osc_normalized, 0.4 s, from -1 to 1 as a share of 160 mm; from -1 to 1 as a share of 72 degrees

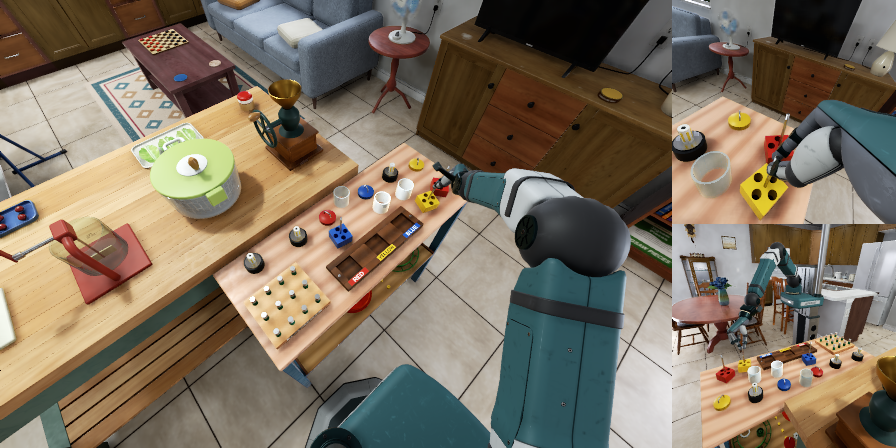R 614 473 124, -4 48 -88, 100 10 1, 0, tips 15 34 124, 17 51 125, 6 43 68. Base. Head 50 57. Camera -15 227 805, 35 42 -84, 77 -64 0

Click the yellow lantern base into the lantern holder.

[-0.003, 0.006, -0.027, 0.011, 0.001, -0.008, 1.00, 0.011, 0.099, -0.040, 0.013, -0.076, -0.031, 0.000, 0.006, -0.005, 0.000, 0.000, 0.000, 0.000, 0.000]
